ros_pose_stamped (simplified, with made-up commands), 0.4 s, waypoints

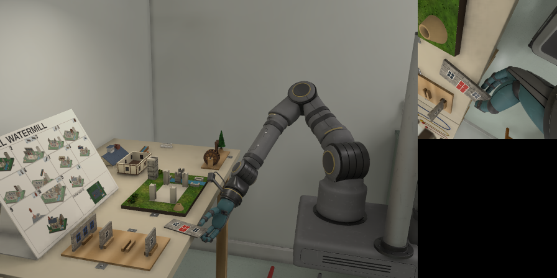R 421 175 3, 38 93 0, 0 0 -100, 25, tips 13 21 105, 20 58 105, 6 59 105. Base. Camera 155 1111 566, 25 -92 -30, -97 -26 1
pose: {position: {x: 0.4212, y: 0.1752, z: 0.0025}, orientation: {x: -0.695, y: 0.137, z: -0.135, w: 0.693}}
gripper: {position: 0.0253}
thumb: {thumb_x: 0.0131, thumb_y: 0.0205, thumb_z: 0.1046}
index: {index_x: 0.0201, index_y: 0.0581, index_z: 0.1052}
middle: {middle_x: 0.0055, middle_y: 0.0587, middle_z: 0.1051}
base: {forward: 0.0000, left: 0.0000, turn_left: 0.000}

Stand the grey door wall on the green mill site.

pose: {position: {x: 0.4211, y: 0.1752, z: 0.0025}, orientation: {x: -0.695, y: 0.137, z: -0.135, w: 0.693}}
gripper: {position: 0.0128}
thumb: {thumb_x: 0.0132, thumb_y: 0.0276, thumb_z: 0.1046}
index: {index_x: 0.0201, index_y: 0.0514, index_z: 0.1053}
middle: {middle_x: 0.0055, middle_y: 0.0514, middle_z: 0.1051}
base: {forward: 0.0001, left: -0.0001, turn_left: 0.000}
